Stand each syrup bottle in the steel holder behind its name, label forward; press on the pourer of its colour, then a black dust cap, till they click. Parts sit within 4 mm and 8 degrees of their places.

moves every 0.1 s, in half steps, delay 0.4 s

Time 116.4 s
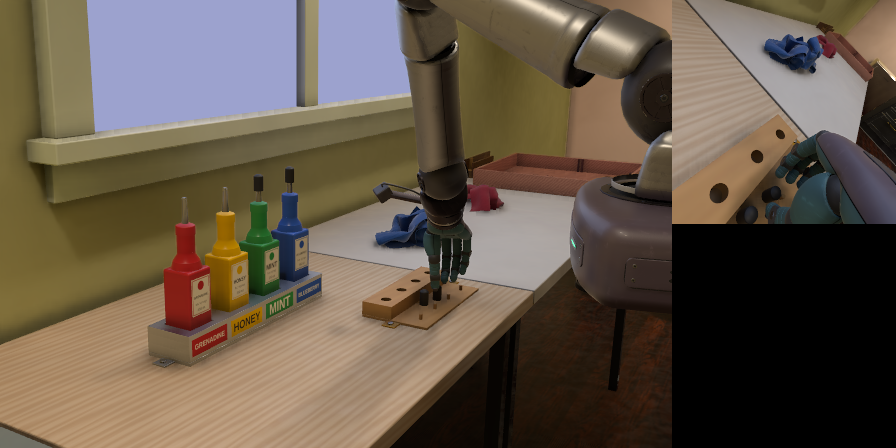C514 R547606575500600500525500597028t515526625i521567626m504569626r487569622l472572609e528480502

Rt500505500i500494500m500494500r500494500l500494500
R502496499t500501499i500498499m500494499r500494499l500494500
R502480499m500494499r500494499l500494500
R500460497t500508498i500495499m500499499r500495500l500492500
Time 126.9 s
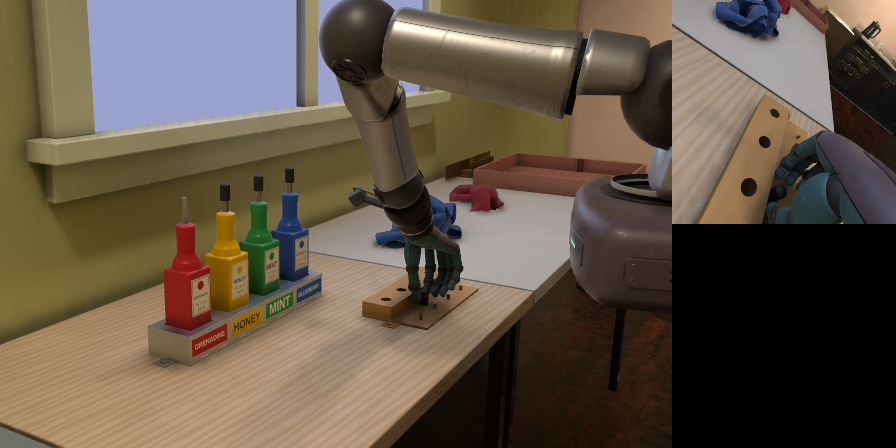C514 R541608568500600500562500578024t515526624i521565626m504565625r487563622l472566609e509501478

R502480499t500505500i500494500m500494500r500494500l500496500
R502460499t500505500i500494500m500494500r500495500l500496500
R497436497500498500500t500503499i499498499m500498499r500496500l500492500
R491418492500494500500t501508497i499496498m500498498
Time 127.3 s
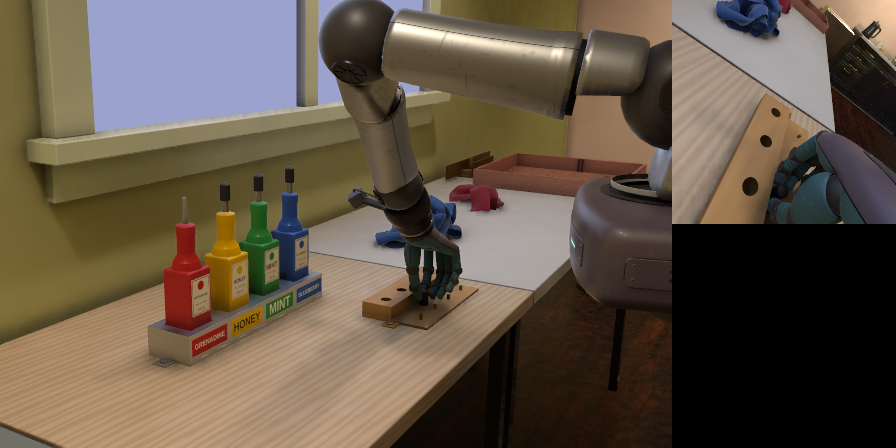C514 R540609568500600500562500578013t515530624i521558626m504559626r487557622l472562609e509502478

R466410479500484500500t501514495i499494497m501498497
R440410465500474500500m501497498
R414418450500464500500t501513496i499492497m501495498r500499500
R400424444500458500500t501512497m500494498
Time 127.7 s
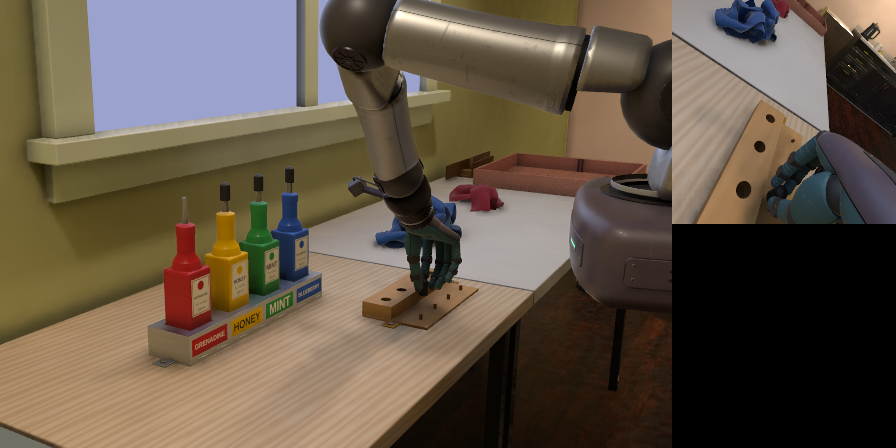C514 R540600568500600500561500579009t515532625i521555626m504556626r487551622l472553609e509495476

R392428440500456500500
R389430440500454500500
R389430437500454500500
R389430437500454500500
